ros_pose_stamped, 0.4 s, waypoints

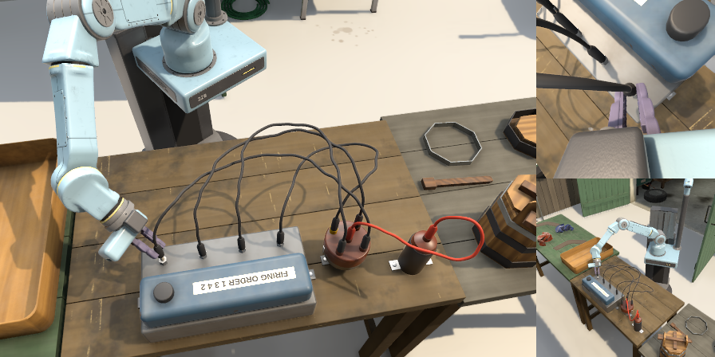R 577 -428 135, 64 29 -71, 40 -92 -1, 14. Base. Camera 1018 -512 923, -44 38 -82, 66 76 0
pose: {position: {x: 0.5770, y: -0.4277, z: 0.1345}, orientation: {x: -0.905, y: -0.186, z: -0.373, w: 0.085}}
gripper: {position: 0.0137}
base: {forward: 0.0000, left: 0.0000, turn_left: 0.000}

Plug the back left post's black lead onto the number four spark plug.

pose: {position: {x: 0.5772, y: -0.4279, z: 0.1118}, orientation: {x: -0.904, y: -0.186, z: -0.375, w: 0.084}}
gripper: {position: 0.0000}
base: {forward: -0.0001, left: -0.0001, turn_left: 0.000}
